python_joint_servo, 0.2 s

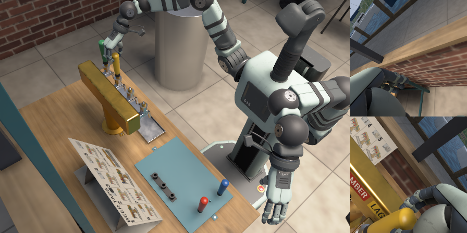R joints 163 26 -43 83 -32 -41 -29, 476 -509 378, -1 1 -100, 99 10 -1, 26, tips 12 19 104, 20 57 105, 6 58 105, -8 34 51. L joints 166 5 17 71 74 -47 -13, 497 302 543, 1 0 -100, -66 -75 -1, 81, tips 13 10 103, 18 -89 104, 3 -89 105, -11 -90 102. Torso joints 690. Base. Camera 863 337 1237, -39 -43 -81, -80 60 7
right.servo_j([2.851, 0.452, -0.750, 1.449, -0.558, -0.710, -0.500])
right.gripper.move(0.026)
right.move_thumb(0.012, 0.019, 0.104)
right.move_index(0.020, 0.057, 0.105)
right.move_middle(0.006, 0.058, 0.105)
right.move_ring(-0.008, 0.034, 0.051)
left.servo_j([2.889, 0.079, 0.294, 1.235, 1.288, -0.824, -0.234])
left.gripper.move(0.081)
left.move_thumb(0.013, 0.010, 0.103)
left.move_index(0.018, -0.089, 0.104)
left.move_middle(0.003, -0.089, 0.105)
left.move_ring(-0.011, -0.090, 0.102)
torso.move(0.690)
base.move(0.000, 0.000, 0.000)

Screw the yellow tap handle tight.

right.servo_j([2.846, 0.245, -0.749, 1.641, -0.286, -0.493, -0.150])
right.gripper.move(0.011)
right.move_thumb(0.014, 0.031, 0.101)
right.move_index(0.019, 0.051, 0.104)
right.move_middle(0.005, 0.052, 0.103)
right.move_ring(-0.008, 0.034, 0.049)
left.servo_j([2.887, 0.076, 0.295, 1.232, 1.288, -0.825, -0.234])
base.move(0.000, 0.000, -0.001)
